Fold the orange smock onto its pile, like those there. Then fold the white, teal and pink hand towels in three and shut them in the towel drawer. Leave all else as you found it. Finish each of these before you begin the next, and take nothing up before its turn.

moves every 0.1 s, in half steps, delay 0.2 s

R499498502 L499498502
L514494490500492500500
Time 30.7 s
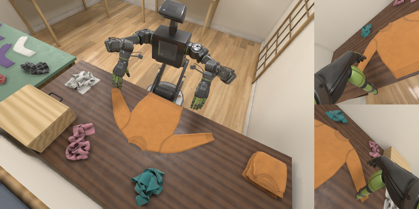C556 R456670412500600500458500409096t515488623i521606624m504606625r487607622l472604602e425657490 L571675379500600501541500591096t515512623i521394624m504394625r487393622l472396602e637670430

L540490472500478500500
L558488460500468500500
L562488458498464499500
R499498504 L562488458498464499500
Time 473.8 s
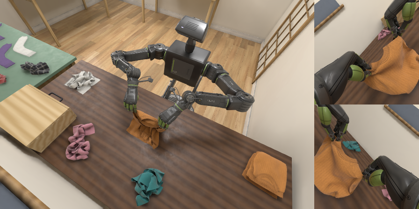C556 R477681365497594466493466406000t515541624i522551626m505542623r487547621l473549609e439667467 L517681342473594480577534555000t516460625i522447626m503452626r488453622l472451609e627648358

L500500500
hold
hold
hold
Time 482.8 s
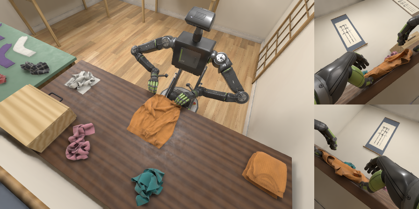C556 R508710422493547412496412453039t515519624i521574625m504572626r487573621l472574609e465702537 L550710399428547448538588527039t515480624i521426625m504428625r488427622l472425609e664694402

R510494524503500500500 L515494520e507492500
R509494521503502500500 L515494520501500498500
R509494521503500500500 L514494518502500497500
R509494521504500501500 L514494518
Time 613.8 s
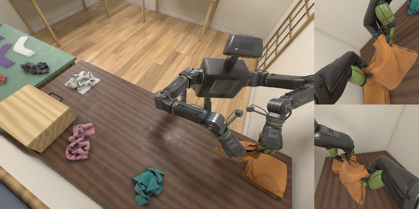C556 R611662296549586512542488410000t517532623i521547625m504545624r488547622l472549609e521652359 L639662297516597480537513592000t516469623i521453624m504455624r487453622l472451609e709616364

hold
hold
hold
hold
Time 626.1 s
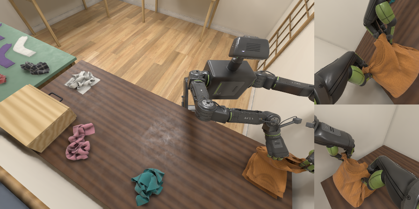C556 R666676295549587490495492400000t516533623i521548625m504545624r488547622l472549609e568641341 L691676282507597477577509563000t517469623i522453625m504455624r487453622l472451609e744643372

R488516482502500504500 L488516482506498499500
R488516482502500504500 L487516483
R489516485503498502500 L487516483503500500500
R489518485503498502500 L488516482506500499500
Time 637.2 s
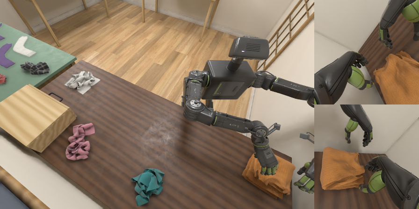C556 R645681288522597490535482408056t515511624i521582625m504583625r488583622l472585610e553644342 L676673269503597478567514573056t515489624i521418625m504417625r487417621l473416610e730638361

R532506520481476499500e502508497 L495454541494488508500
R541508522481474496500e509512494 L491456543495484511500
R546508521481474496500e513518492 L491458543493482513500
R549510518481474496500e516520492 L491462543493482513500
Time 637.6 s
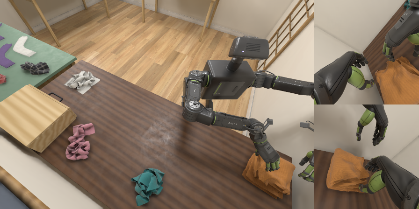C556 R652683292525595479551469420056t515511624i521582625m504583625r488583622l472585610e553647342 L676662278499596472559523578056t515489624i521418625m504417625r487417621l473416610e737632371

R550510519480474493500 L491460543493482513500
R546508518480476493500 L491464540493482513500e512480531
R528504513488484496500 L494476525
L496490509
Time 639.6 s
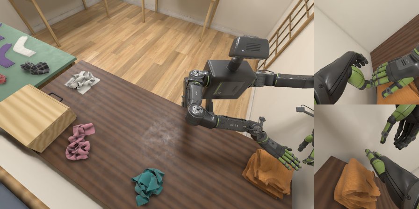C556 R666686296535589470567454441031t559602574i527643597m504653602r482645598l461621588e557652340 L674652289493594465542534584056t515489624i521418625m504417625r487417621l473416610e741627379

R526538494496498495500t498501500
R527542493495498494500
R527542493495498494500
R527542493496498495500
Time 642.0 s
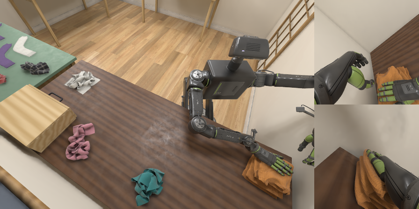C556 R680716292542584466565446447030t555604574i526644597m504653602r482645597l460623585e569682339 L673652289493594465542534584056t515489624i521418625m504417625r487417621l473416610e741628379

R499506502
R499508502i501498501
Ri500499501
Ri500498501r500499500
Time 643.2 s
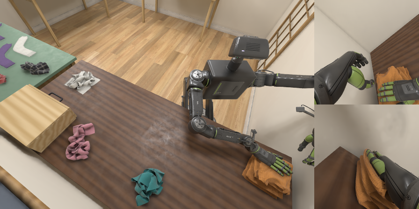C556 R680717292542584466565446447030t556603574i527642597m504653602r482645596l460623585e569683339 L673652289493594465542534584056t515489624i521418625m504417625r487417621l473416610e741628379

R497508500i500499501
Rl500500501
hold
Rt499501500
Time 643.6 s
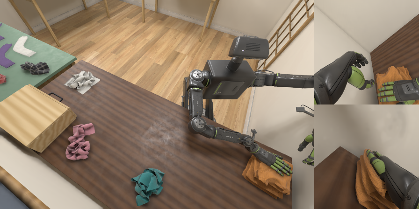C556 R680717292542584466565446447030t555604574i527643597m504653602r482645597l460623585e569683339 L674652289493594465542534584056t515489624i521418625m504417625r487417621l473416610e741628379

R499508502t498501500r500499501
Rt497501500
Rl501500500
hold
hold
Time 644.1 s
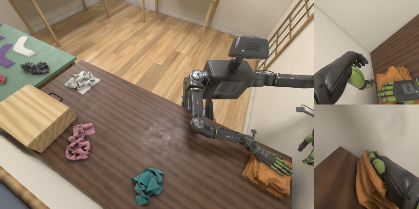C556 R680717292542584466565446447029t552605574i527643597m504653602r482645598l460623585e569683339 L673652289493594465542534584056t515489624i521418625m504417625r487417621l473416610e741628379

Rt499501500
hold
Rt499500500
R499496502i500499501l500499500
R497484500
R496474499
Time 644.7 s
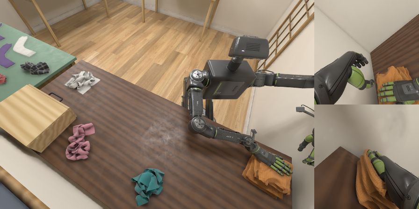C556 R680717293542584466565446447028t552605574i527643597m504653602r482645598l460623585e569683339 L674652289493594465542534584056t515489624i521418625m504417625r487417621l473416610e741628379

R494464501t499500500l500501500
R493454503t499501500i500501500l500500501
R492452504498500499500t503500500l499500500
R489450505t505499500
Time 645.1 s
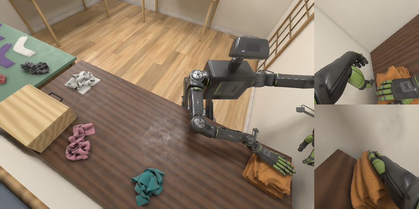C556 R679711292542584466565446447028t551605574i526642597m504653602r482645598l460623585e568679339 L674652289493594465542534584056t515489624i521418625m504417625r487417621l473416610e741628379

R481450506502502501500i500500499l500501499
R471446509505504503500i500501498e480444498
R465446512505504506500e474436499
R460446511505502506500i500501498e469438505
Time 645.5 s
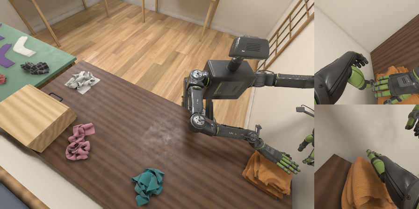C556 R676701293541584466565446446029t555604574i526643598m504653602r482645598l460623585e566672338 L674652289493594465542534584056t515489624i521418625m504417625r487417621l473416610e741628379

R460448511505502506500e470440508
R462450512505504506500e474448509
R477464508
R492490504
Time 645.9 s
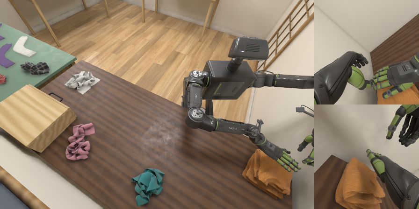C556 R667688296536588468566452442028t555604574i526641600m504653602r482644598l460623585e558656339 L673652289493593465542534584056t515489624i521418625m504417625r487417621l473416610e741628379

hold
hold
hold
B498495495
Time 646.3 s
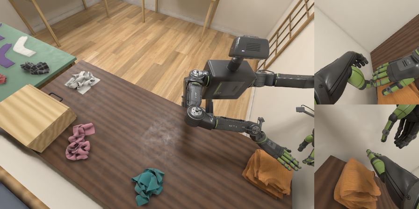C556 R666687296535588469566453442028t555604574i526641600m504653602r482644598l460623585e557655339 L674652289493594465542534584056t515489624i521418625m504417625r487417621l473416610e741627379

B493487488
B488477479
B483468470
B478461463
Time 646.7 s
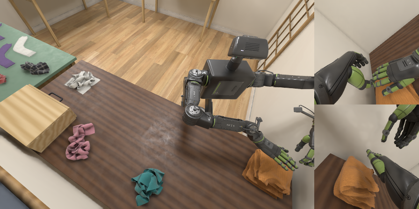C556 R661687297534588468565453440028t556604574i526641600m504653602r482644598l460623585e553655342 L668652289492594466543534583056t515489624i521418625m504417625r487417621l473416610e738627378

B474454457
B471449452
B469445447
L498498503 B467443444
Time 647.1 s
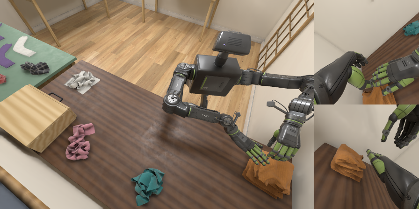C556 R626687304531588464557453433028t556604574i526641600m504653602r482644598l460623585e528655359 L632652296488594467553534577056t515489624i521418625m504417625r487417621l473416610e716627376

B466441443
B466442444
B468444446
B470447449
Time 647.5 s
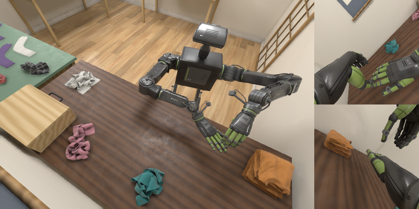C556 R580687320524588459545453424028t556604574i526641600m504653602r482644598l460623585e494655391 L585652312483594469565534568056t515489624i521418625m504417625r487417621l473416610e681627376

B473452454
B476458460
R502498501 B480465467
B485473474
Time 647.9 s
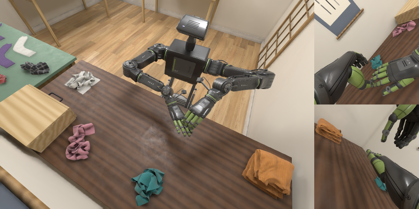C556 R539687344518588456532452418028t556604574i526641600m504653602r482644598l460623585e462655432 L542652335479594472575534556056t515489624i521418625m504417625r487417621l473416610e644627383

B491482483
B496491492
B501495495
B505491490
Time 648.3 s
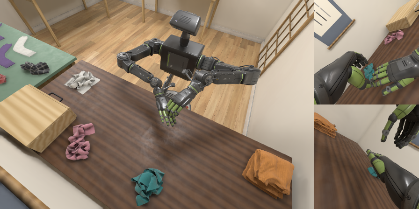C556 R526687354515588455528452417028t556604574i526641600m504653602r482644598l460623585e454655445 L529652344477594473578534552056t515489624i521418625m504417625r487417621l473416610e633627387

B509481481
B513470472
B517460463
B519453455
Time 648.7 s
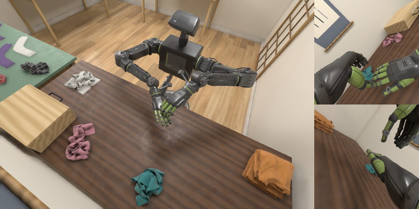C556 R512687355512588455524453415028t556604574i526641600m504653602r482644598l460623585e443655452 L515652346475593475581535548056t515489624i521418625m504417625r487417621l473416610e619627384

B521448450
B524443445
B525440442
B525437440
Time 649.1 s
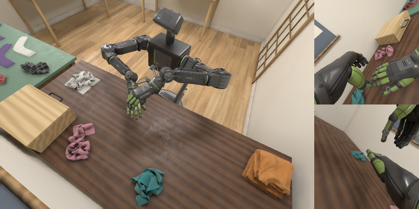C556 R469687367506588453511453413028t556604574i526641600m504653602r482644598l460623585e416655473 L470652357472594479587534535056t515489624i521418625m504417625r487417621l473416610e580627380

B525437440
B525438441
B524441443
B522446448
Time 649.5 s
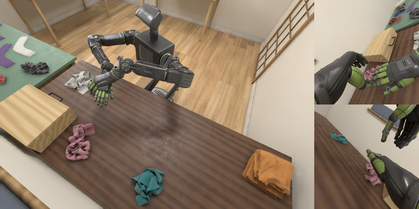C556 R425687387498588453497453412028t556604574i526641600m504653602r482644598l460623585e394655495 L425652377469594483592534521056t515489624i521418625m504417625r487417621l473416610e543627381

B520453454
B517459461
B514467468
B511476476
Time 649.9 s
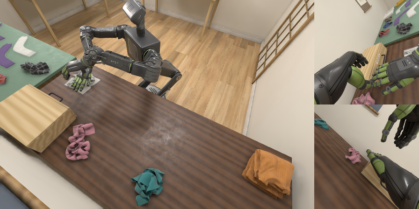C556 R385687415491588453482453414028t556604574i526641600m504653602r482644598l460623585e368655531 L382652405467594488594534506056t515489624i521418625m504417625r487417621l473416610e494627390

B507486486
hold
hold
hold
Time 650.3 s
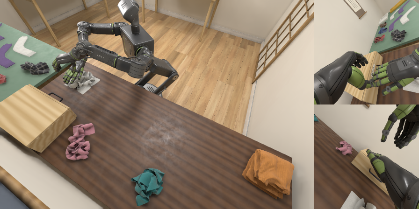C556 R373687424489588454478452415028t556604574i526641600m504653602r482644598l460623585e363655540 L370652415466594490594534501056t515489624i521418625m504417625r487417621l473416610e482627394

hold
hold
hold
hold
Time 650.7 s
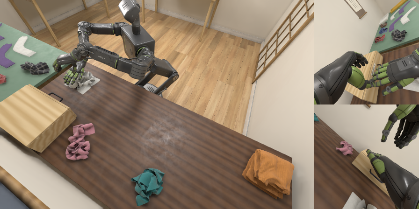C556 R375687423488588454478453415028t556604574i526641600m504653602r482644598l460623585e363655540 L372652413466593490594534501056t515489624i521418625m504417625r487417621l473416610e482627394

hold
hold
R500498503t504497502i500501499m500499501
Rt520478513i498492508m500492507r500498502l500499501
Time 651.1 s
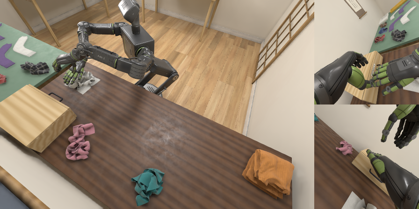C556 R374687423488588454478453415028t556604574i526641600m504653602r482644598l460623585e363655540 L371652414466594490594534501056t515489624i521418625m504417625r487417621l473416610e482627394

Rt521449532i497480517m500477517r502488511l502496505
Rt497421545i496470521m499466519r503482515l505492509
Rt453408539i497478514m499463515r504475517l509486513
Rt444432523i498483509m500475508r503474514l509485512
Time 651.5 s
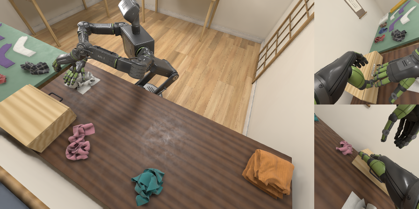C556 R374687423488588454478453415051t577561602i523623616m504632618r484634607l462620589e363655540 L371652414466594490594534501056t515489624i521418625m504417625r487417621l473416610e482627394

Rt455459504m500487503r502481509
Rt480481497r501489504l503494504
Rt491491497m500498500
Rl502498502
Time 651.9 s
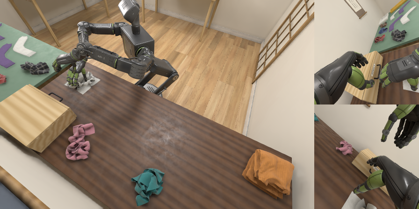C556 R374687423488588454478453415096t521494625i521606624m504608625r487610621l471605601e363655540 L371652414466594490594534501056t515489624i521418625m504417625r487417621l473416610e482627394

Rt497502501i500499501m500498500r500498500l501499501 Lt500498500i500501500m500501500r501501500
R504496518504506498500t499515501i500484501m500488500r500487500l501492505 L496512512500508497500t500488500i500512500m500512500r501512500l500510500
R513494541511516495500t499515501m500488500 L489536526500520490500t500488500
R516492556516522494500t500512500m500488500r500487500l500490504 L484552536500528486500t500489500i500512500m500512500r500512500l500509499
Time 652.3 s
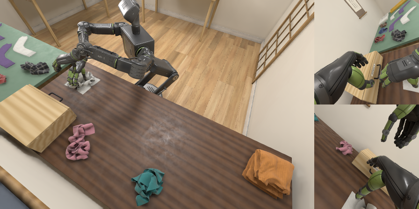C556 R374687424488588455478453415096t515490624i521605624m504606625r487606621l472603603e363655540 L371652414466594490594534501055t515488624i521418625m504418625r487418621l473416610e482627394

R516494560517524493500t500510500i500490500m500488500r500487500l500492503 L485554538500532486500t501497500i500502500m500501500r500505500l500505499
R517494559519524491500t500513500i500488500m500488500r500487500l500492503 L486554537500532486500t502483496i500508498m500503499r500504500l500505500
R518494557519522491500t500513500i500488500m500488500r500488500l500483502 L486552537500530486500t500498500i500502500m500503500
R516494556517522493500t500511500i500488500m500488500r500488500l500486501e507464507 L486552534500530486500t500498500i500502500m500501500e458522504
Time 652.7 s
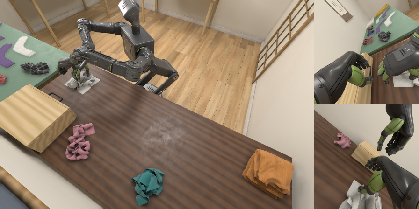C556 R378686437487594469459466415062t515509625i521584626m504587625r487586621l472590609e363649544 L368665422476597498595523478030t516474624i521431625m504429625r488431621l473428609e474633393

R515498555517524493500t500509500i500488500m500488500r500488500 L487552532500530486500t501488496i500508498m500505499e457522506
R513502544515526493500t500509500i500495500m500488500r500489500l500492499 L490548525501528488500t500501500i500499500m500499500
R511508530510530493500t500508500i500495500m500495500r500495500l500497500 L494540515500522493500t500492498i500504499m500503499
R509514521507532493500t500503500m500495500r500497500l500496500 L500536507498518496500t499510503i500495502m500499501
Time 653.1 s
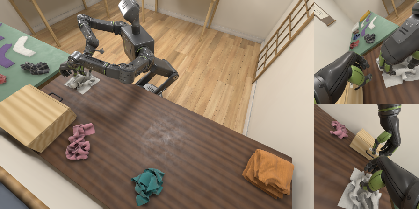C556 R381686448488598482443478421035t515521625i521570626m504572625r487571621l472575610e364643545 L365677428486599502590514458013t516464621i521438623m504433624r488432621l473430609e465638394

R508518516505532493500t500499500i500499500m500499500l500497500 L500534503498518496500t499507502
R507520515505534493500t500506498i500495499m500496499 L500532503498518496500
R505520513505534493500t500501500i500499500m500499500r500499500 L500532503498516496500
R505518513505532493500t500507498i500496499m500498499 L500530503498516496500
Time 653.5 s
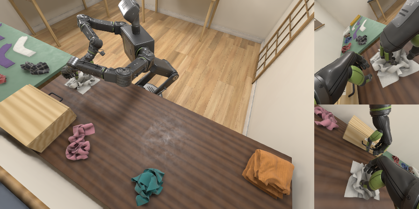C556 R382690452490599489424485437028t515525624i521568625m504568625r487569621l472570609e366642539 L365685429490599503583510446025t515472624i521433625m504433625r488432621l473430609e461644394

R505518513506532495500t501510498i499495499m500498500e509500470 L502530501499518494500
R507520515506532495500t500499500i500501500m500500501e512496469 L502532501499518494500
R505518513503534495500m500501501 L499532502498518496500
R505518513505534493500t499493502 L500532503498518496500
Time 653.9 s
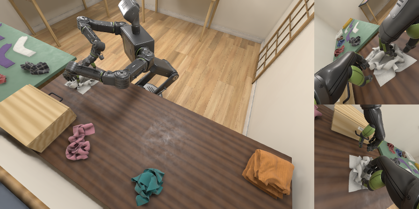C556 R383695455493600495410491457016t516533623i521563624m504566625r487568621l472570609e368642533 L365692429494600503576506435026t515473624i521433625m504432625r488432621l473430609e458649394

R507520515505532493500 L500532503498518496500e483514507
R503514512503524495500 L500524503500512497500
L500508503
hold
